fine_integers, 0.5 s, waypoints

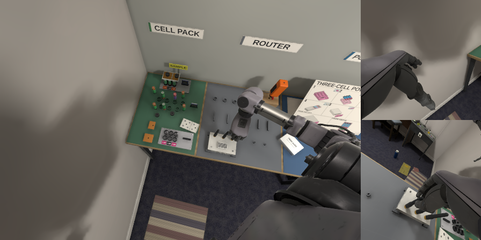R 200 -414 128, 1 1 -100, -58 82 0, 7, tips 15 35 124, 21 58 125, 5 57 125, -11 40 66, -27 38 59. L 196 293 269, 22 -20 -96, -89 -45 -11, 96, tips 15 12 123, 26 -105 124, 5 -106 125, -16 -106 122, -40 -102 103. Base. Camera 202 -37 960, 27 -24 -93, -66 -75 0
19956,-41432,12819,-9480,29807,70,749,1504,3544,12439,2145,5844,12508,500,5741,12516,-1129,3984,6571,-2709,3779,5917,19566,29292,26899,25894,-16207,4531,9600,1502,1198,12309,2592,-10542,12444,500,-10618,12530,-1612,-10634,12168,-3972,-10202,10319,0,0,0

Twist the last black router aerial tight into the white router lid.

19897,-41485,12806,-9927,29816,-43,0,1589,4444,12263,2118,5471,12442,500,5266,12459,-1146,4054,6560,-2709,3779,5817,19552,29277,26893,25876,-16205,4535,9600,1500,1195,12310,2592,-10540,12445,500,-10616,12531,-1612,-10634,12168,-3972,-10201,10319,-42,-15,0
